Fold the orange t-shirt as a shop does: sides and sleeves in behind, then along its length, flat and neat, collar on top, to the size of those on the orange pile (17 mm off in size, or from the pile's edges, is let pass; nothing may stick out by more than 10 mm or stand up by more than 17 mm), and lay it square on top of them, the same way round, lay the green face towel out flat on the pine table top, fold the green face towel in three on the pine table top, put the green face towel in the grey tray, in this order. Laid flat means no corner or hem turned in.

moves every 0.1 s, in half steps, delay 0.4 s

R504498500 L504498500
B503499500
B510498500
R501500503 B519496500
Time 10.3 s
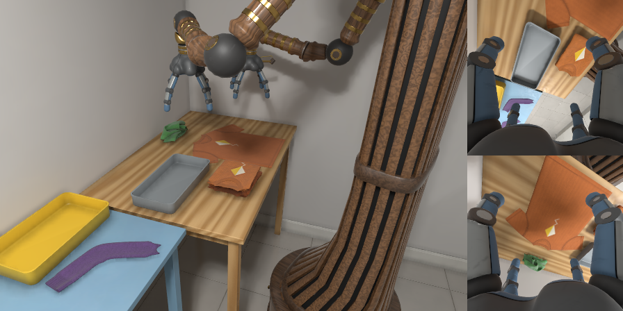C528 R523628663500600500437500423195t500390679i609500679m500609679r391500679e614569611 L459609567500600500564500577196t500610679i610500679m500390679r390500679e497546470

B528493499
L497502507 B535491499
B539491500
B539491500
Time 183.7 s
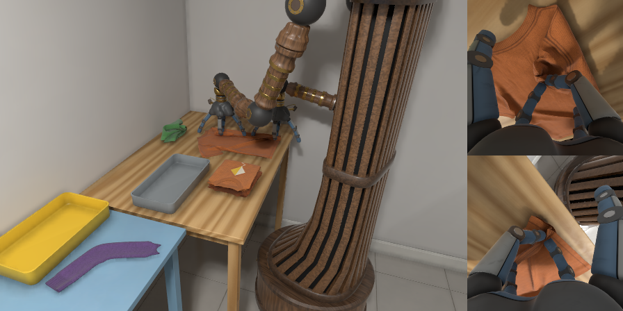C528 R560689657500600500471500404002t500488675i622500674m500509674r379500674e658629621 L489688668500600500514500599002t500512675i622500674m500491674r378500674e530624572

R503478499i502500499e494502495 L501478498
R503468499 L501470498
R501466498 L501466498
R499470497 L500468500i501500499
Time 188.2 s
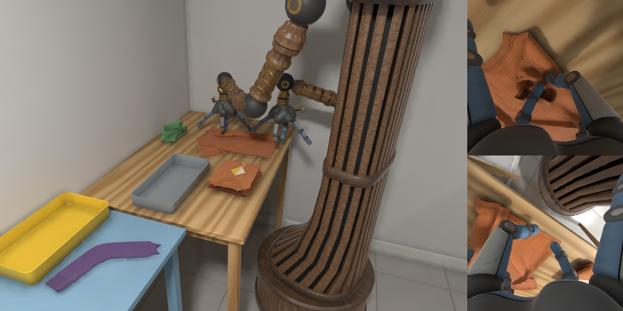C528 R561677626501600500451500413039t500470679i646500658m500529679r354500657e663627616 L492691682500600499517501599011t500515679i645500658m500485678r354500657e525619583

L499498493t500505500m500497500
L499500493t500506500m500494500
L499500493t500503500
L501498494t500505500m500494500
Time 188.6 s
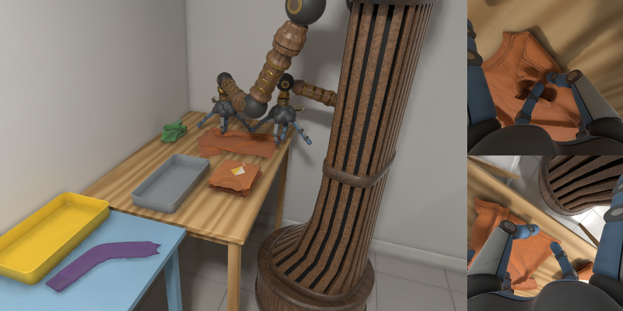C528 R561677626500600500451500413039t500470679i646500658m500529679r354500657e663627616 L492691681500600500517500599016t500518679i645500658m500483679r354500657e525619583

L501498494m499494501
L499498493t500507501m499493501
L499498493t500505501m500496501
L500498491t500507501m500495500
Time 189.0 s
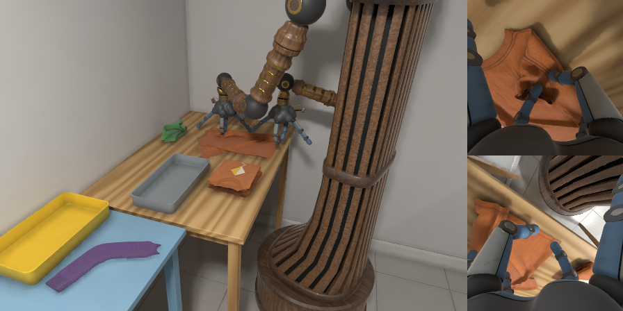C528 R561677626500600500451500413039t500470679i646500658m500529679r354500657e663627616 L492691680500600500517500599026t500524678i645500658m500478678r354500657e525620581

L500500491
L500500491t500507500m500494500
Lt500504500m500496500
L501498494t500506499m500494500
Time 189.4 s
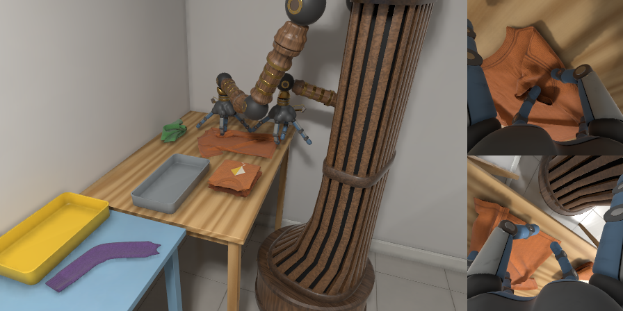C528 R561677626500600500451500413039t500470679i646500658m500529679r354500657e663627616 L491691679500600500517500599039t500530679i645500658m500472679r354500657e526620580

L501498494t500505500
L499500493t500507500m500494500
L499498493t500506500m500495500
L501498494t500507500m500494500
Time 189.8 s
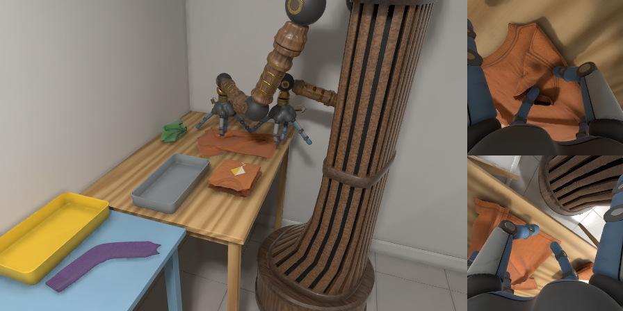C528 R561677626500600500451500413039t500470679i646500658m500529679r354500657e663627616 L491691677500600500517500599050t500537679i645500658m500467679r354500657e526621579

L501498494t500506500m500494500
L502500492t500506500m500495500
L500500491t500502501m500494501
L499500493t500499501
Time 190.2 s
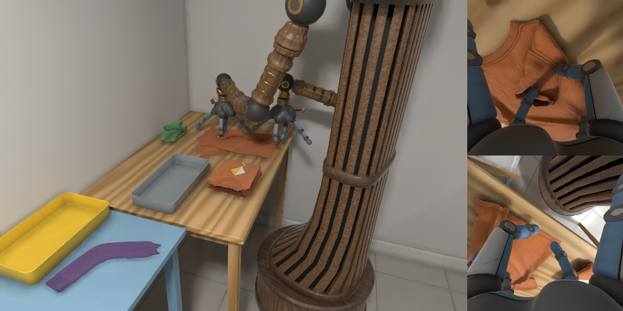C528 R561677626500600500451500413039t500470679i646500658m500529679r354500657e663627616 L491691676500600500517500599062t500543678i645500658m500462678r354500657e527621578

L501498494t500501500m500493500
L502498492m500494500
L500498491t500501500m500496500
L499498493t500503500m500496500
